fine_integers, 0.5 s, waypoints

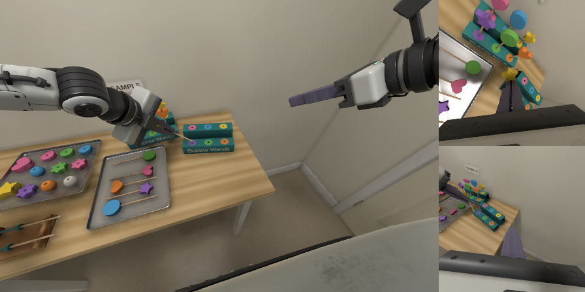R 428 -293 238, 71 28 -65, 37 -93 0, 0. L 544 47 112, 48 -34 -81, 57 -58 58, 3. Base. Camera 146 -20 445, 65 -17 -74, -25 -97 0
42838,-29339,23848,-26708,-5110,-12362,0,54399,4659,11240,23640,10159,4334,311,0,0,0

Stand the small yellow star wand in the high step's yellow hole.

42838,-29320,23844,-26698,-5117,-12362,42,55688,-5021,14705,25043,3166,11022,0,-1,-3,-2
